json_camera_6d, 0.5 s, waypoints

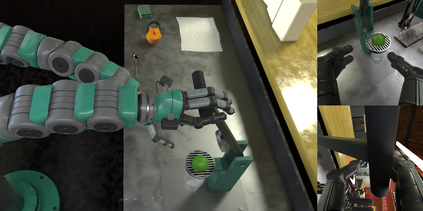R 134 13 576, 98 5 17, 17 -60 -78, 18, tips 0 -17 146, 12 18 147, -12 18 147. L 54 83 850, 75 62 24, -47 74 -48, 70, tips 0 44 146, 12 -42 147, -12 -43 147. Camera 1885, 5 -60 -80
{"right": {"position": [0.134, 0.013, 0.576], "rotation": [-0.064, -0.799, 0.598, 0.166, -0.600, -0.783], "gripper": 0.018, "thumb": [0.000, -0.017, 0.146], "index": [0.012, 0.018, 0.147], "middle": [-0.012, 0.018, 0.147]}, "left": {"position": [0.054, 0.083, 0.850], "rotation": [0.475, -0.248, -0.844, -0.468, 0.741, -0.481], "gripper": 0.070, "thumb": [0.000, 0.044, 0.146], "index": [0.012, -0.042, 0.147], "middle": [-0.012, -0.043, 0.147]}}

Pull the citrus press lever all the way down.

{"right": {"position": [0.133, 0.012, 0.575], "rotation": [-0.064, -0.799, 0.599, 0.161, -0.600, -0.784], "gripper": 0.009, "thumb": [0.000, -0.014, 0.145], "index": [0.012, 0.015, 0.147], "middle": [-0.012, 0.016, 0.147]}, "left": {"position": [-0.011, 0.011, 0.876], "rotation": [0.565, -0.289, -0.773, -0.389, 0.733, -0.559], "gripper": 0.070, "thumb": [0.000, 0.044, 0.146], "index": [0.012, -0.043, 0.147], "middle": [-0.012, -0.043, 0.147]}}
